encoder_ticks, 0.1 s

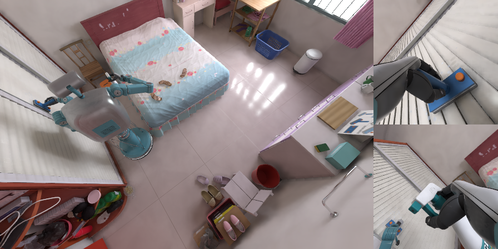R joints -6 63 -5 121 -15 22 158, 430 -202 1009, 4 100 1, 100 -4 8, 33, tips 13 20 124, 19 74 125, 4 63 124. L joints 22 14 -12 113 -63 -78 -33, 506 433 994, -5 100 0, -100 -5 0, 21, tips 15 -26 124, 22 -62 125, 5 -62 125. Torso joints 266. Base. Camera -921 -380 2123, 36 -19 -91, -54 -84 -4
1974,2762,1987,3423,1875,2303,3841,33,13,20,124,19,74,125,4,63,124,2303,2207,1913,3333,1330,1166,1675,21,15,-26,124,22,-62,125,5,-62,125,266,0,0,2048

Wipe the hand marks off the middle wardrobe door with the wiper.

1977,2764,1986,3427,1873,2299,3840,18,16,28,123,20,68,125,4,61,123,2398,2194,1912,3165,1330,1216,1737,6,20,-60,111,20,-45,119,5,-50,121,267,0,0,2048
